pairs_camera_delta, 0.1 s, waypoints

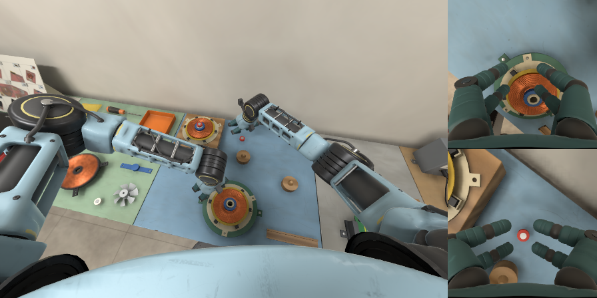R 81 -101 781, -15 22 96, 92 -34 22, 25, tips 19 -20 109, 19 21 109, -19 20 109, -19 -20 109. L -48 137 585, -9 44 90, 78 -53 33, 39, tips 19 28 131, 19 -28 131, -19 -28 131, -19 27 131. Base. Head -4 57. Camera 673, 0 -54 -84

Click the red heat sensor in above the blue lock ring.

R: position x=+0 y=+15 z=+21 rotation rx=+1.4 ry=-0.1 rz=+0.1 grip=+1 thumb thumb_x=+0 thumb_y=+0 thumb_z=+0 index index_x=+0 index_y=+0 index_z=+0 middle middle_x=+0 middle_y=+0 middle_z=-1 ring ring_x=+0 ring_y=+0 ring_z=-1 | L: position x=-73 y=-44 z=+15 rotation rx=+6.2 ry=-4.5 rz=+3.0 grip=-1 thumb thumb_x=+0 thumb_y=+0 thumb_z=+0 index index_x=+0 index_y=+0 index_z=+0 middle middle_x=+0 middle_y=+0 middle_z=+0 ring ring_x=+0 ring_y=+1 ring_z=+1 | base forward=+0 left=+0 turn_left=+0.0 | head pan=+0.2 tilt=+0.1
